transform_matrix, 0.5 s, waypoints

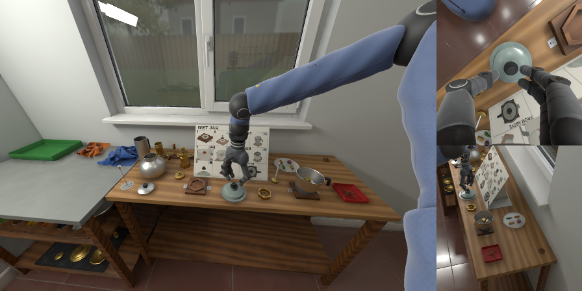R 650 -192 97, -1 0 -100, 82 57 -1, 40, tips 0 -32 177, 15 30 178, -15 30 178. Base. Camera 145 -21 576, 86 -15 -49, -17 -98 0
matrix: -0.569 0.822 -0.006 0.650 0.822 0.569 -0.002 -0.192 0.002 -0.006 -1.000 0.097; gripper: 0.040; thumb: 0.000 -0.032 0.177; index: 0.015 0.030 0.178; middle: -0.015 0.030 0.178
base: 0.000 0.000 0.000

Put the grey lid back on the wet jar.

matrix: -0.576 0.817 -0.002 0.652 0.817 0.576 -0.004 -0.189 -0.002 -0.004 -1.000 0.031; gripper: 0.103; thumb: 0.000 -0.064 0.177; index: 0.015 0.062 0.179; middle: -0.015 0.062 0.178
